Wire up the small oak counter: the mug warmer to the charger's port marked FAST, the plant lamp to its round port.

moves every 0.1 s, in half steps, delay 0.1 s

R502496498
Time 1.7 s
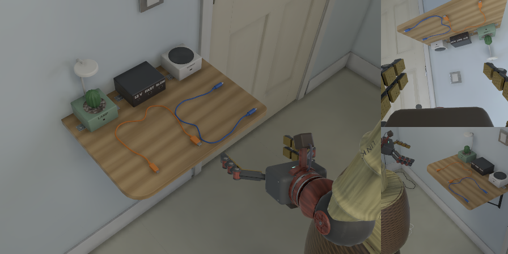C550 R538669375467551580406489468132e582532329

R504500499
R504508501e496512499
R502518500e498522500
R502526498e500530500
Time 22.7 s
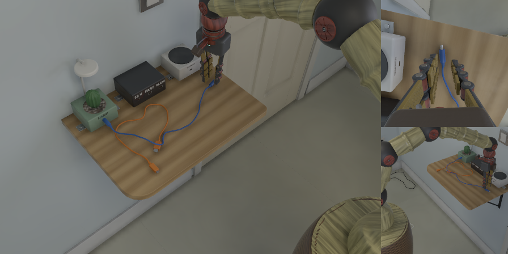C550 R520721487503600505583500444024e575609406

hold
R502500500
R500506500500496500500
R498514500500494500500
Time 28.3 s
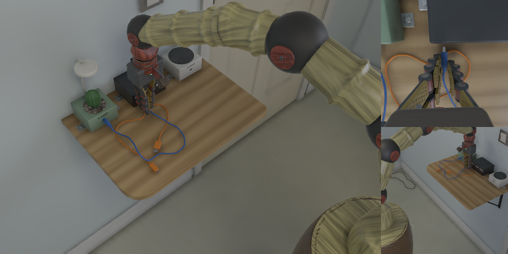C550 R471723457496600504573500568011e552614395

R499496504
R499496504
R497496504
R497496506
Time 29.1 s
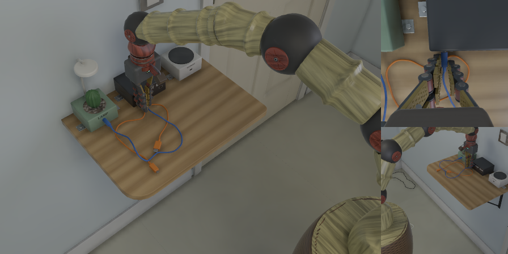C550 R469723458496600503573500568011e550617397

R492494513
R489494514
R489494514
hold
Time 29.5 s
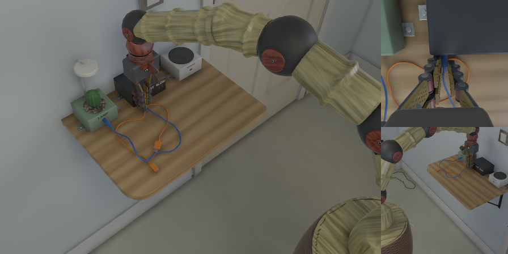C550 R468723460497600502573500568011e549618398

hold
R497494506
R500496502
R502496498
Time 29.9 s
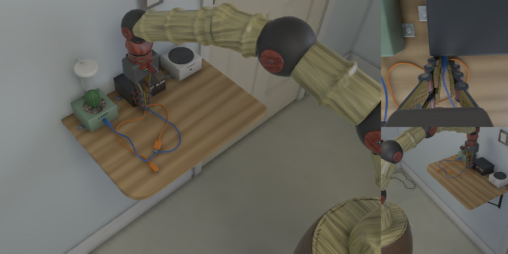C550 R468723460497600503573500568011e549618398

R505496497
hold
R505496497
hold
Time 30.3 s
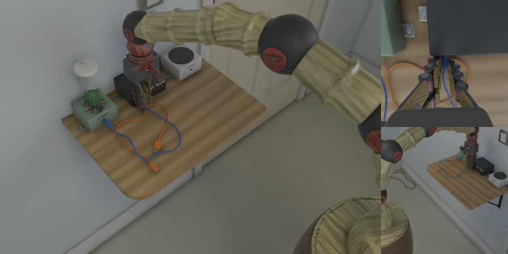C550 R468723460496600504573500568011e550617397

hold
R505496497500500500513
hold
hold
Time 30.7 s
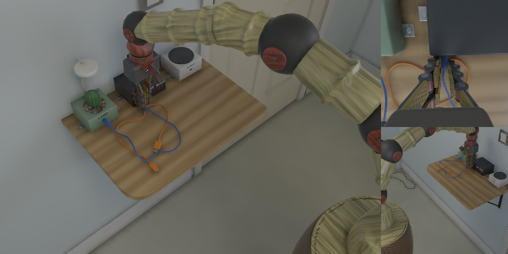C550 R468723460496600504573500568011e550616397

hold
hold
hold
R504492501502500502500
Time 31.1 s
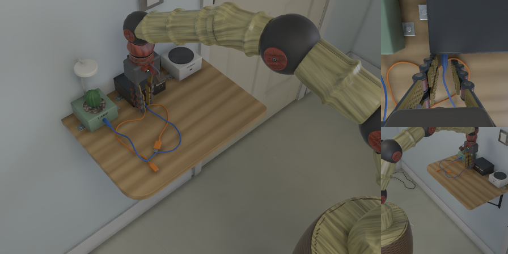C550 R468723459496600504573500568024e550616397

R504482499503500505500
R507472493510494512500
R510468488520484524500
R515470483531470530500
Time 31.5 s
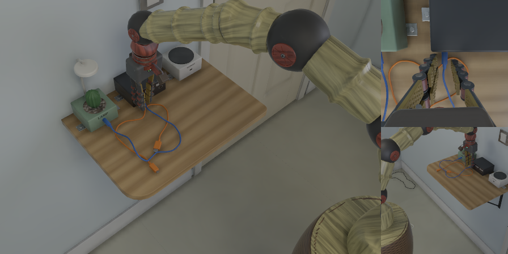C550 R469720458486598511569502572024e557609392

R520472479541456532500
R519480475547446529507
R517484475551442520500
R517486473550438507500
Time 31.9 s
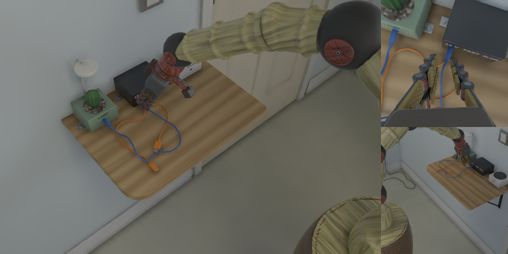C550 R473715453456583534534481592026e573598379

R516488468545434490500
R516490466542432479500
R515492464540432473500
R517494463538434470500
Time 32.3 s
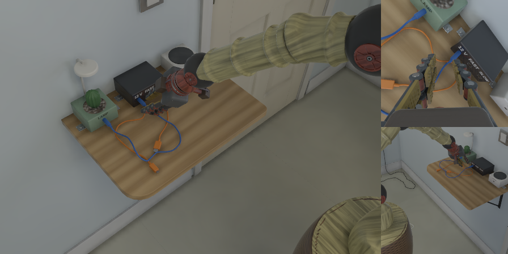C550 R476713447450579535488454588031e579595373

R518498461536434470500
R518500461531432467500
R515502462521432461500
R513504464508434455500
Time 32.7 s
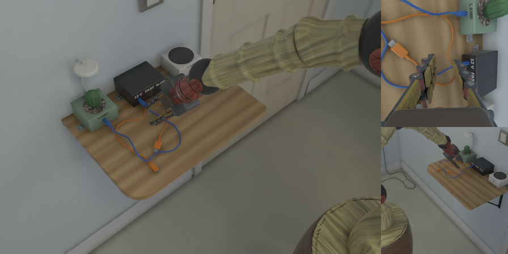C550 R480714437456585528432448552031e581593370

R511508465493436450500
R508508469481440448500
R505510474475446451500
R506512479471456458500
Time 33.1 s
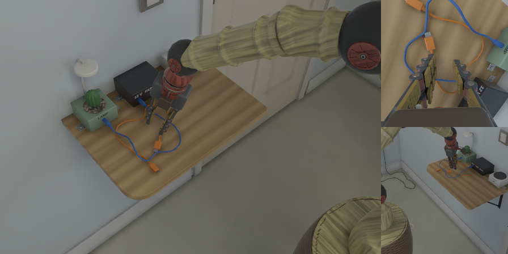C550 R481716432480598505405479523031e571596377

R506514481472468466500
R507512485478480478500
R506512489488490488500
R505510493495498495500
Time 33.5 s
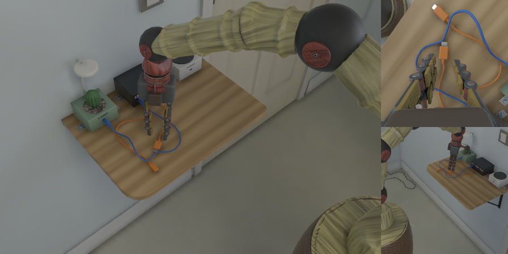C550 R481720429498599488400499507031e561603384

hold
hold
R502496500500500500500
hold
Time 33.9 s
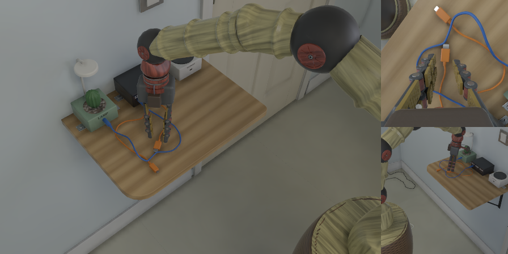C550 R481721428499599488400500508031e560604385

R502500498500504500500
R503506496500510500500
R501514496500514500500
R501520496500514500500
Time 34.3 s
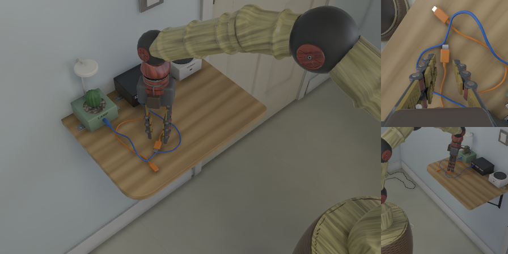C550 R481723428499599487401500514031e560604385

R501522496500512500500
R502516498
R502510498
R502504500
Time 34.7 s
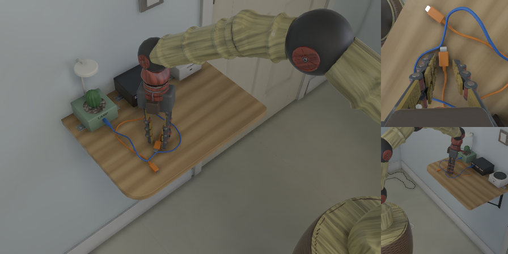C550 R481727427498599487402501519031e559606385

R504500499502500502469
R504500501
R502502500500500500500
R502502500
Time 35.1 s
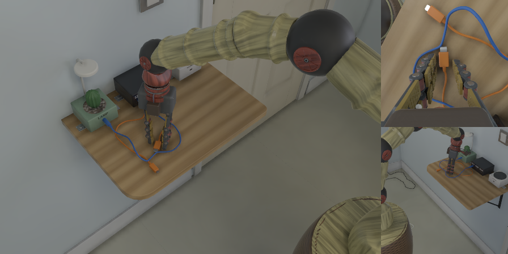C550 R481728427498599488402500519031e559606385

hold
hold
hold
hold
